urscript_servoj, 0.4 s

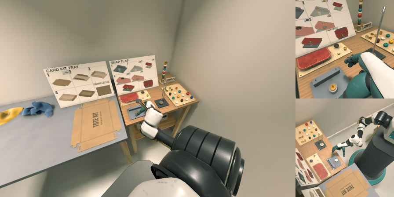R joints -20 26 133 -17 -74 106, 383 -366 897, 62 14 -77, 25 -97 3, 96, tips 15 -11 123, 23 105 124, 6 103 126, -10 40 66, -21 39 59. Torso joints 331. Base. Head -47 43. Camera 68 -65 1434, 47 -53 -71, -73 -68 3
servoj([-0.3466, 0.4576, 2.3252, -0.3038, -1.2971, 1.8548])
rq_move(0)
set_thumb([0.015, -0.011, 0.123])
set_index([0.023, 0.105, 0.124])
set_middle([0.006, 0.103, 0.126])
set_ring([-0.010, 0.040, 0.066])
set_little([-0.021, 0.039, 0.059])
set_torso([0.331])
set_base([0.000, 0.000, 0.0000])
set_head([-0.8220, 0.7516])

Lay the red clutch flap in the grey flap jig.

servoj([-0.2760, 0.5019, 2.2799, -0.2163, -1.3111, 1.7472])
set_thumb([0.015, -0.012, 0.124])
set_index([0.024, 0.106, 0.124])
set_middle([0.007, 0.106, 0.126])
set_little([-0.021, 0.039, 0.060])
set_base([0.000, 0.000, 0.0005])
